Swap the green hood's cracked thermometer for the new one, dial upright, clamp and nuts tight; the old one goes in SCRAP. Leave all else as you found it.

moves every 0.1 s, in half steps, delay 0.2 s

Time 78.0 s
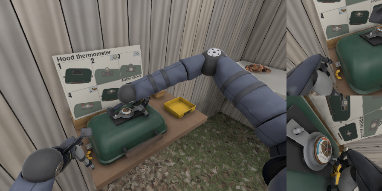C531 R504603384555583513477500597019t516523606i517569608m506544569r490541561l479540555e558536366 L446613331531591527561503421071t515512623i515396624m506456574r490460566l479461560e433607227

R502488502
R502486502498500512500
R502486502496498525500
R505490505493498531500
R505494505491498534500
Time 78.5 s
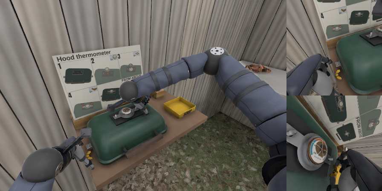C531 R504601384547587512477500597019t516523607i517569608m506544568r490541561l479540555e564535368 L446613331531591527561503421071t515512623i515396624m506456574r490460566l479461560e433607227

R503494506491498534500e563504512
R503494506491498534500
R503496506491498534500
R505496505491498534500
R503496506491498534500
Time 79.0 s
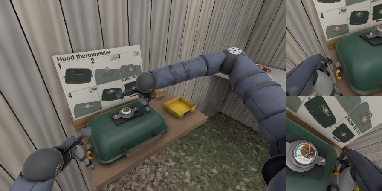C531 R503600386518598504475500597019t516523607i517569608m506544568r490541561l479540555e580537371 L446613331531591527561503421071t515512623i515396624m506456574r490460566l479461560e433606227

R503498506491498534500
R503498506491498532500
R503498504491496532500
R503500506491498534500e560522495
R505500505491498534500
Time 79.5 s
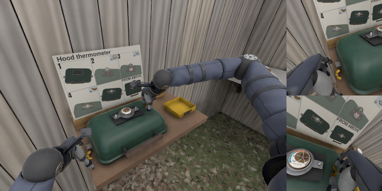C531 R503599387487599496473500596019t516523607i517569608m506544568r490541561l479540555e597543372 L446613331531591527561503421071t515512623i515396624m506456574r490460566l479461560e433607227

R503498506491498534500
R503500504489498534500
R503502506489498534500
R503502506491498534500
R503502506491498532500
